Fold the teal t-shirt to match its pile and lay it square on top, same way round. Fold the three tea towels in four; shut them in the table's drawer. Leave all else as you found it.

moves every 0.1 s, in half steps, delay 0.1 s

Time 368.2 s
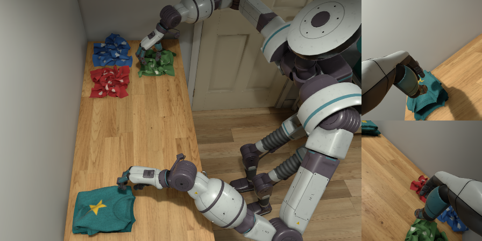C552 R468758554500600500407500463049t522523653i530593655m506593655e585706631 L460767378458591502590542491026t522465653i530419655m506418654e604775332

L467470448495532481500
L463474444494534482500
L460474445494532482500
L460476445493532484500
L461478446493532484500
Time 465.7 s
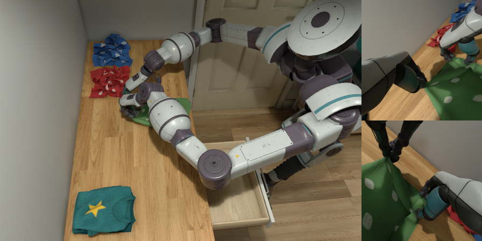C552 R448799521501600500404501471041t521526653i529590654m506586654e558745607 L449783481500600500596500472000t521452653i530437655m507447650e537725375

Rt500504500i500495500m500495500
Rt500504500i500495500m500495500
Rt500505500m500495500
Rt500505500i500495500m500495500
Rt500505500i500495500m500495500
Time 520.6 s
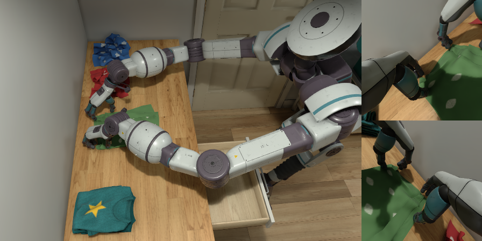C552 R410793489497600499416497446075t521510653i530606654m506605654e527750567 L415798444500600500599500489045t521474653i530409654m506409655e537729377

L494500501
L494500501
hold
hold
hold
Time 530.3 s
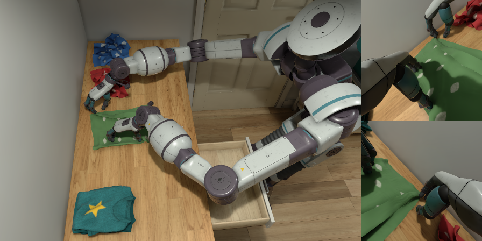C552 R402798500485598491417482448034t522533652i530586654m506588654e532754571 L443800457498600500600502494110t521508653i530377655m506377655e543734364

Rt500493500i500502500 Lt502499500
Rt500494500 L498512499
Rt500494501
R498498499 L500504497
R501478496 L501482498m500500499
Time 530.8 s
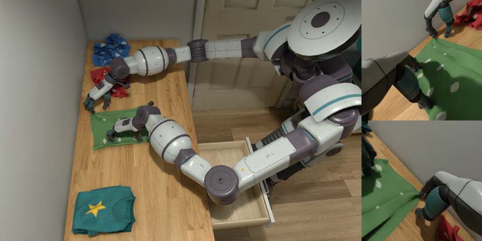C552 R402797500485598491417482448043t521526653i530590655m506590654e532754571 L443800456498600500600502494110t521508653i530377655m506377655e544734364

R499462494 L503464500
R499466494t500502500 L503466500t500500501
Lt499500500
Rt500503500 Lm500500501
Lt499500500
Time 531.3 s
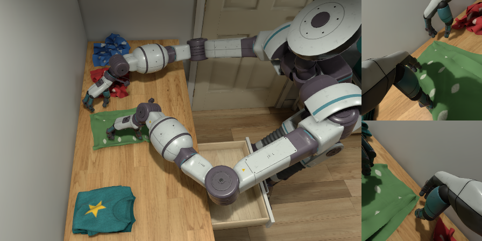C552 R402792499485598491417482448046t521524654i530590655m506590654e531752572 L444795456498600500600502494110t522507654i530377655m505377654e543732363

hold
Rm500501500 Lt499499500i500501500
R503496487501492498500t500498500i500502500m500502500 L512494502500510500500t500495500i500504500m500504500
R505492468504484495500m500502500 L524490502500522500500t500492500i500508500m500507500e509486473
R505488453507478495500 L530486501500530500500t500490500i500510500m500510500e513482464
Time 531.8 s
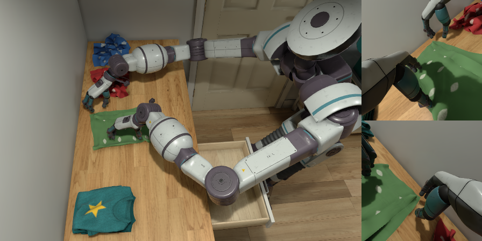C552 R402791497486599491418483445046t521525654i530591655m506591654e531752571 L445795457498600500599502490104t522504654i530380655m505379655e544732362

R505488450507476495500 L533486501501532498500t500490500i500510500m500511500e515484466
R506488451505476494500 L534484502501534498500t500490500i500510500m500511500e515488468
R506490454505476494500 L533484504501534498500t500490500i500510500m500511500e514486470
R505490453506476492500 L535486505501532498500t500491500i500511500m500511500e513484472
R503488451508476493500 L533486504501532498500t500491500i500511500m500511500
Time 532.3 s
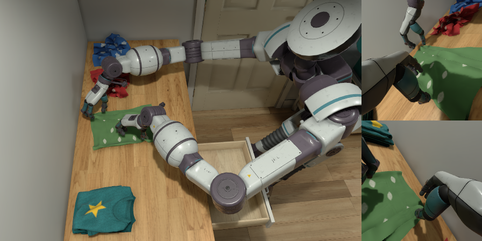C552 R404789485492600494431490428048t521524654i530592655m506592654e525748562 L454791457499600500593501462072t522489654i530397655m506396655e547728354

R505488450507476495500 L534486502501532498500t500492500i500505500m500506500
R506488451505476494500 L533484501500532497500t500492500i500505500m500506500
R506488451505476494500 L533484504500534497500t500498499i500504499m500503499
R505486453505476494500 L533486504501534498500t500502500i500501500m500501500
R508498452505474494500 L532494502501532498500t499500500i500502500m500502500
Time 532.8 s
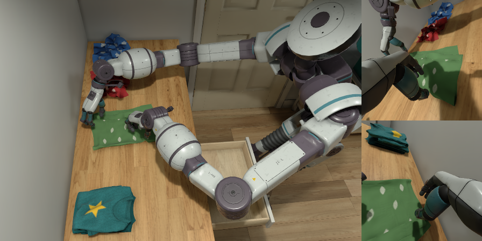C552 R406786473498600498448498415048t521524654i530592655m506592654e518743549 L462787458500600500578500437052t522479653i530407654m506407654e550724348

R506504448503474497500 L529502503501532498500t500495500i500502500m500502500e506494489
R506510448501472498500 L527508504500534500500t501481497i500511498m500506498e503496493
R505510450500472500500 L526512503500534500500t500498500i500500501m500501500
R507510449500472500500 L527512504500534497500i500497500m500499500
R507510449500474500500 L526510503500534497500i500495501
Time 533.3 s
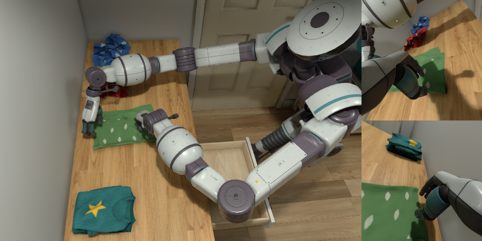C552 R408787460501600500470500405048t521524654i530592655m506592654e513739535 L470788459499600500556501417040t522471653i530411654m506410654e552723345

R506508448500474500500 L527510504501534498500
R506512448500474500500 L529512503500534500500t500501500
R506510448500472500500 L529510503500534500500
R505508450502474501500 L526508503500534500500e498508506
R506506464502480501500 L519508502501526498500e498504506
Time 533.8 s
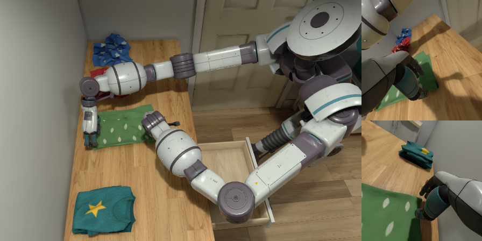C552 R409790447500600499494499400048t521524654i530592655m506592654e510734517 L477790460499600500528500404048t521476653i530408655m506408654e552727345

R504504483 L509504502e496500505
Le499500502
hold
hold
hold
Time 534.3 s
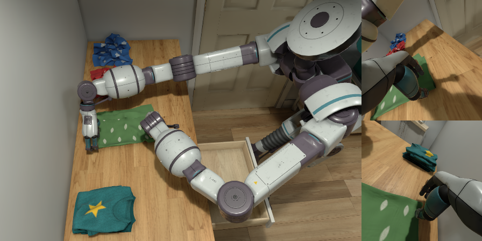C552 R410790443500600500500500400048t521524654i530592655m506592654e509730509 L479791460500600501520501402048t521476653i530408655m506408654e552727346

hold
R501500498 L500502497
hold
R500500500
hold
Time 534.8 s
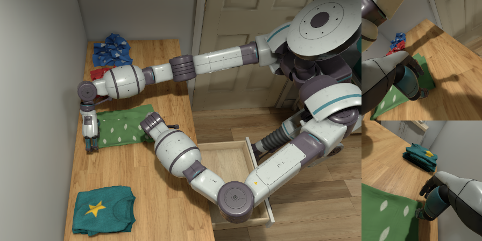C552 R410790443500600500500500400048t521524654i530592655m506592654e509730509 L479791460500600501520501402048t521476653i530408655m506408654e552727346

hold
R501522521498492499500 L501524518497500500500
R503542541498486499500 L500542536
R501538537500488500500 L501540531
L497514513
hold
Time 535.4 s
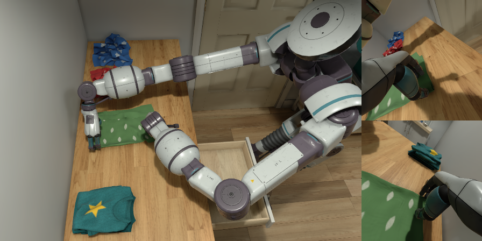C552 R410796449500600499506499400048t521524654i530592655m506592654e509730507 L479797465501600499520499402048t521476653i530408655m506408654e550730350

hold
hold
hold
R497504503 L497500503
L499500504
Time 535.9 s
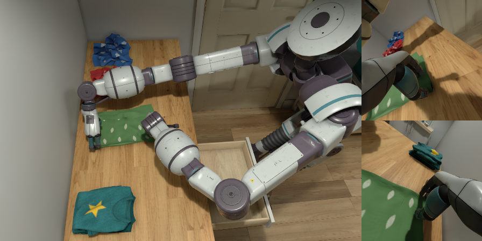C552 R410796449500600500507500400048t521524654i530592655m506592654e509729507 L479797465500600500520500402048t521476653i530408655m506408654e550730350

hold
R500500500
hold
hold
R500502500
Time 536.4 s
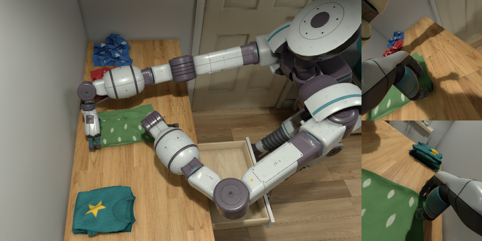C552 R410796449500600500507500400048t521524654i530592655m506592654e509729506 L479797465500600500520500402048t521476653i530408655m506408654e550730350

R500504500 L500504500
R500506500 L500506500
R500506500 L500508500
R500506500 L500506500
R502508501 L500508500
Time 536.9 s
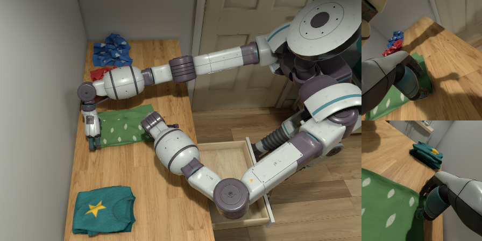C552 R410797449500600500507500400048t521524654i530592655m506592654e509728505 L479798465500600500520500402048t521476653i530408655m506408654e550731351

R500508500 L500508500
R499508502 L500508500
hold
hold
Rt500500499
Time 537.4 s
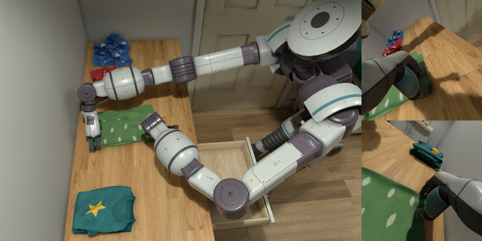C552 R410798449500600500507500400048t521524653i530592655m506592654e509728504 L479800465500600500520500402048t521476653i530408655m506408654e550732351

hold
R500504500
L500502500i500499500
hold
R499506502m500501501 L500506500
hold
R500508500t500500501 L498506499
R500508500
L499508502
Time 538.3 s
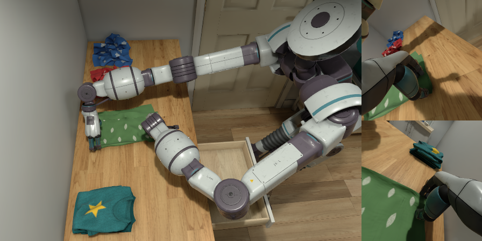C552 R410799449500600500507500400048t521523653i530592655m506592654e509728503 L479800465500600500521500402048t521476653i530408654m506408654e551732351

hold
hold
L498508499i501498500
Rm500502500
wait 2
Rt500504500i500496500m500497500 Lt500496500i500502501m500503501
Rt500506500i500495500m500496500 Lt500495500i500503501m500504501
Ri500495500m500495500 Lt500495500i500504500m500505500
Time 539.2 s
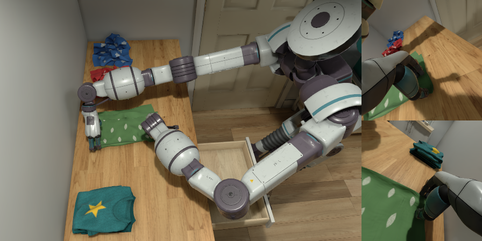C552 R410798449500600500507500400048t521524654i530592655m506592654e509728503 L479800465500600500521500402048t521476653i530408654m506408654e551733351

R500510500t500506500i500495500m500496501 Lt500495500i500505500m500506500
Rt500506500i500494500m500496501 Lt500496500i500506500m500506500
Rt500506500i500494500m500495500 Lt500495500m500506500
Rt500507500i500494500m500494500 Lt500495500i500506500m500506500
Rt501507500i500494500m500495500 Lt500495500i500507500m500506500
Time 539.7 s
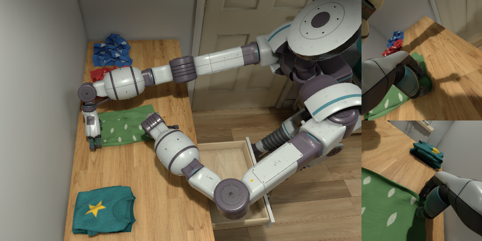C552 R410798449500600500507500400034t521530654i530583655m506585655e509728504 L479800465500600500521500402034t521470653i530413655m506417655e551733351

Rt501507499i500494500m500495500 Lt500495500i500503500m500506500
R498508499t501508499i500494500m500495500 Lt500495499i500501499m500506499
Rt500508499i500493500m500495500 L500508497t500494499m500506499
R498510499i500493500m500495500 Lm500506500
Rt500505500i500493499m500495500 L498508499t500496500i500501500m500505500
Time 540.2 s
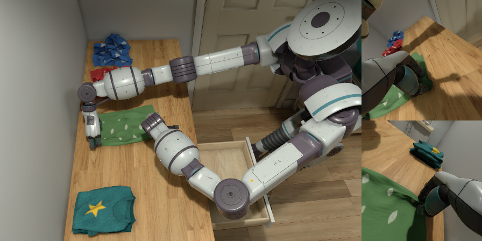C552 R410798449500600500507500400017t521538653i530575655m506576654e509728503 L479800465500600500521500402023t521464653i530414655m506427654e551732351

R500508500t500505500i500493499m500495500 L498508499t500496500i500501500m500505500
Rt500505500i500493500m500495500 Lt500496500i500501500m500505500
Rm500495500 Lt500495500m500505500
Rt500501499i500493499m500495500 Lt500494500m500506500
R500510500m500495499 Lt500499499m500507499
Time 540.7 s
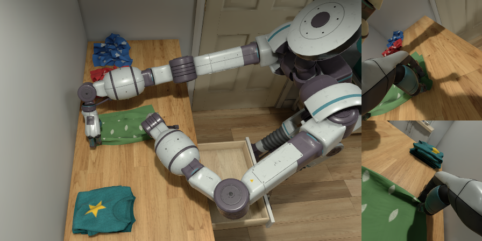C552 R410798449500600500507500400006t521541654i530566656m506569655e509728503 L479800465500600500520500402017t521461654i530414655m506433655e551732351

Rm500494499 Lt502486496i500509498m501506497
Rm500495500 Lt503473490i500518495m501509494
Rm500495500 Lt505464485i500523493m501511493
Rt502515496i499489496m500497498
Rt503528491i499481492m500494496 L500508500t503474488
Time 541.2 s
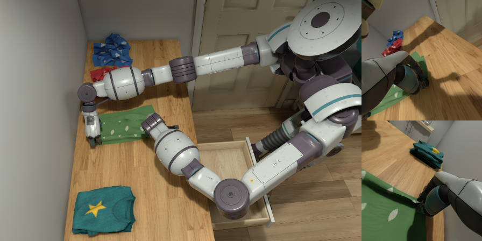C552 R410798449500600500507500400003t521539653i530563655m506563655e509728504 L479800465500600500520500402000t523450651i530427652m505438653e551732351

R499510502t505538485i498475488m501491494 Lt502475489
Lt502475489i499512496m502511495
Lt502474489
Rm501489494 L499510502i499513496m502512495
Lt502474488i499514495
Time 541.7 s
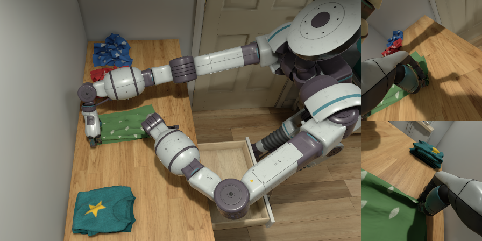C552 R410799449500600500507500400000t521542653i530561655m506564654e509728503 L479800465500600500520500402000t524448651i530426652m505438654e551732351

Rt505537485 Lt502473488m502513494
L500508500i500515495
hold
Lt502472487
Li499515494
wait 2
R500508500
hold
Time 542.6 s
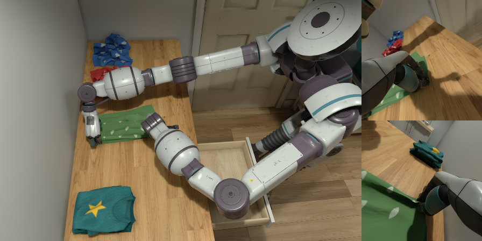C552 R410799449499600500507500400000t521542653i531561655m507564654e509728503 L479800465500600500520500402000t524448652i530427653m507438655e550732351

L500508500
R500510500
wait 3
R500508500 L500510500
hold
hold
R499488502 L500488503
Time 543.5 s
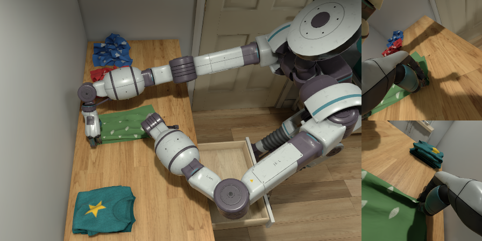C552 R410799449500600500507500400000t521542653i531561655m507564654e509728504 L479800465500600500520500402000t525448652i530427653m507438655e550732351

R498466506 L499466507
R497450507 L500448510
R498442509498500499500 L501442511
R500430513498502499500m499487493 L502430514e486460504
R498420519498504499500 L499420520e482454509
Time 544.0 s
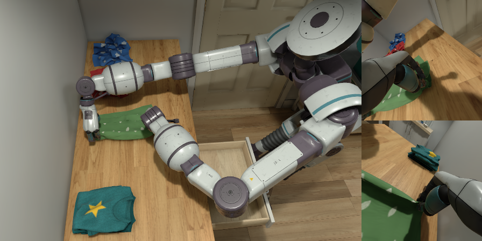C552 R409788451500600500507500400000t521542653i531561655m507565655e509728509 L479790467500600500520500402000t525447651i530427653m507438655e549729351

R497416523500506500500 L496414525e481452511
R497416526 L497418526e482458513
R497416526498504499500m503488494 L498414524e482454513
R497412523498506499500 L498414524
R498416524 L498414524
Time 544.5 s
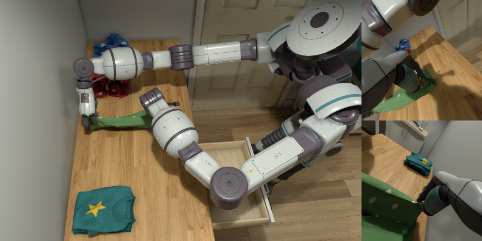C552 R409767457500600499503499400000t522543653i531561655m504563654e507724520 L478768473500600499520500402000t525447651i530427653m507438655e545717353

R497416523501504498500 L498416524
R497418520501504498500 L499420520e487454516
R499422514498506499500 L500422516
R500422513500506500500 L500422513
R500426513500506500500 L503424513
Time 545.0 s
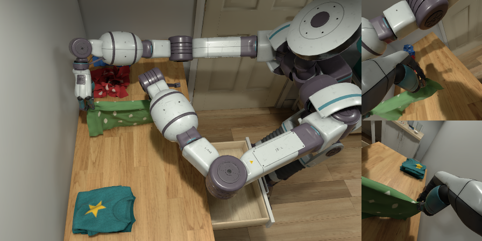C552 R408745462501600499498499400000t522543653i531561655m505563654e506715525 L478747478500600500520500402000t525447651i530427653m507438655e541706357

R498422512500504500500e495456509 L502422514e493456512
R498428512500504500500e497456507 L501426511e493456512
R501454508 L501454508
R500484503
L498502499
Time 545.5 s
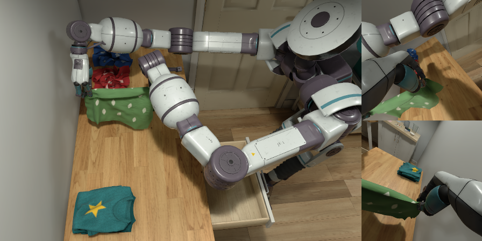C552 R409729465500600500494500400000t522543653i531561655m505563654e505706527 L478731481500600499520499402000t525447651i530427653m507438655e539696360

hold
hold
hold
R503496500
hold
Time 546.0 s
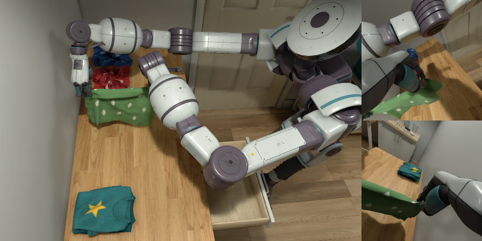C552 R408730464501600500494500400000t522543653i531561655m505563654e505707527 L478731481500600500520500402000t525447651i530427653m507438655e539697360

hold
R500500500
hold
hold
R500500500
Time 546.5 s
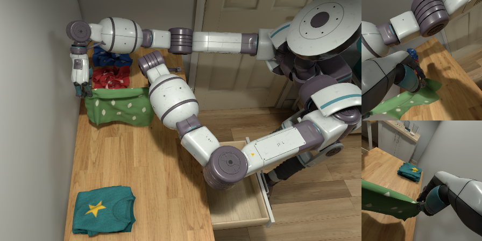C552 R409729464501600500494500400000t522543653i531561655m505563654e505707527 L478731481500600500521500402000t525447651i530427653m507438655e539697360

hold
hold
hold
hold
hold
hold
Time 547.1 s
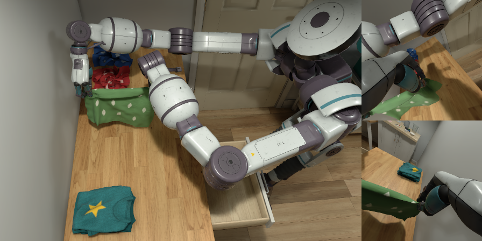C552 R409729464501600500494500400000t522543653i531561655m505563654e505707527 L478731481500600500521500402000t525447651i530427653m507438655e539697360

hold
hold
hold
R506492479500504500500 L510490472500502500500
R513482459500506500500 L518482443500506500500
R518476445500506500500 L524476422500508500500e533496439
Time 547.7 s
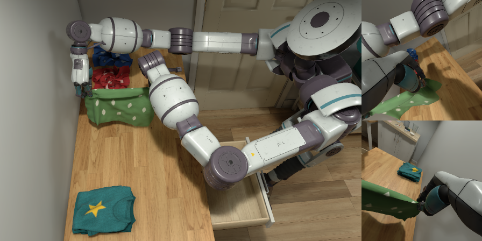C552 R409729463501600499493500400000t522543653i531561655m505563654e505707527 L478731479500600499520499402000t525447651i530427653m507438655e540697359

R520474444502506501500 L526476420500508500500e535494441
R520478447500508500500 L525476425500506500500e534496448
R516476449500508500500 L521476429501506498500e534500451
R515478450500508500500 L522478431500508497500e535498454
R516486449500506500500 L523484426500508497500e535502454
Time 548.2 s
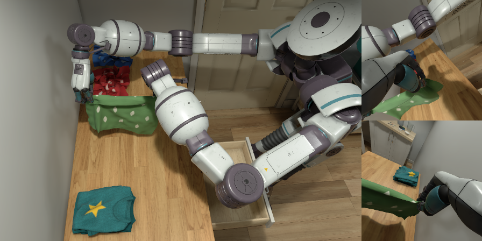C552 R413722450500600500487500401000t522543653i531561655m505563654e505707524 L484724460499600500514500401000t525447651i530427653m507438655e549696345

R514486447499506502500 L519486425500508500500e536502455
R514500447499508502500 L516500426498508499500e533510459
R511502448500508500500 L514504429498508499500e534510461
R510506449500508500500 L512506430498508499500e537510460
R511502448500508500500 L514502429500508500500e534508464
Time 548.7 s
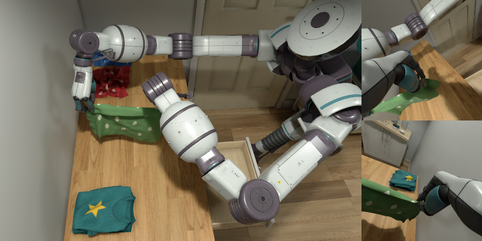C552 R417721436500600500481500402000t522543653i531561655m505563654e505708519 L489722441500600500507500400000t525447651i530427653m507438655e558698333

R513506449500508500500 L515506427498508499500e537510463
R514508447500508500500 L515506427500508497500e535510466
R510500446499508502500 L512502428500508500500e536504468
R510508449499508502500 L514508429498506499500e535508469
R511506455499506502500 L513508436498506499500e531506474
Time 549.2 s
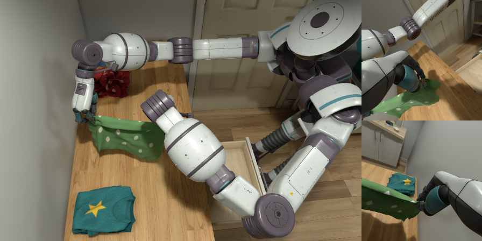C552 R421722423500600500473501404000t522543653i531561655m505563654e505710513 L492724423500600500499500400000t525447651i530427653m507438655e568700324

R510526488 L512526476e514512488
R504544527500502500500 L505544519e497520503
R497558554 L501556550e483522515
R496558559 L499558558e482524516
R499560556 L502558555e479522519
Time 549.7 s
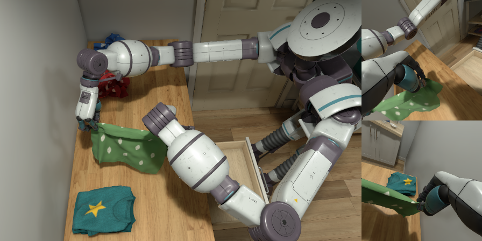C552 R423728420500600501470500405000t522543653i531561655m505563654e506716516 L494730417500600500497500400000t525447651i530427653m507438655e571704322

R501556550 L503558551
R503552551 L504554552
R502552558 L505552558
R501550562e513530554 L504548562
R500548564 L503550564
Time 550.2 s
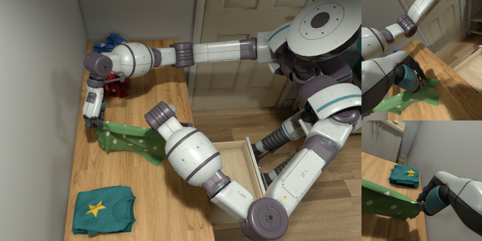C552 R423744435500600500470500405000t522543653i531561655m505563654e508727529 L494745432500600500497500400000t525447651i530427653m507438655e566710327

R500546564 L501548562
R502548561 L502548561e475520528
R502548561 L504550559e476520530
R502548561 L502548561e475520531
R501546562 L504548562e475522534
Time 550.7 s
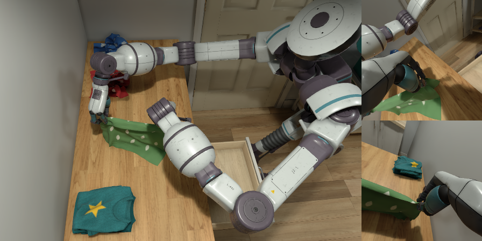C552 R423755449500600500470500405000t522543653i531561655m505563654e513735542 L495756446500600500497500400000t525447651i530427653m507438655e559716334

R501550562 L504548562e475524534
R500546561 L502548561e477524535
R501546560 L502550561e477526538
R501544560 L502548561e476524540
R502546561 L504546562e476526542
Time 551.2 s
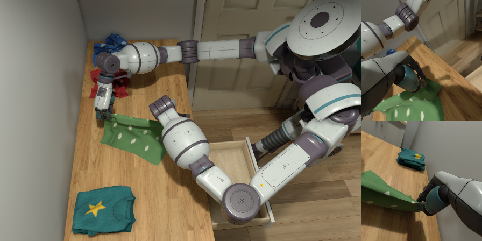C552 R424768465500600500470500405000t522543653i531561655m505563654e518741553 L495769462500600499496500400000t525447651i530427653m507438655e553722343

R502548561 L504550562e477526541
R502544558 L502546561e479524542
R501542552 L503542554e481522539
R501536547 L503536551e484520536
R501534544 L504536547e485518534
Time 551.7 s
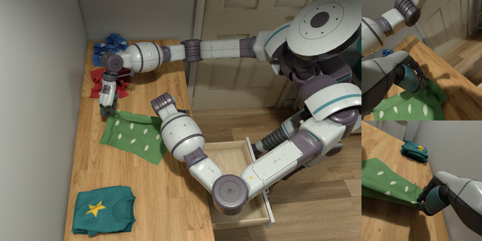C552 R424780480500600500470500405000t522543653i531561655m505563654e523746562 L496781477500600499496499400000t525447651i530427653m507438655e548727353

R502534542 L504536547
R502532542 L502534545
R502534542 L504534547
R501534544 L502534545
R502532542 L502534545
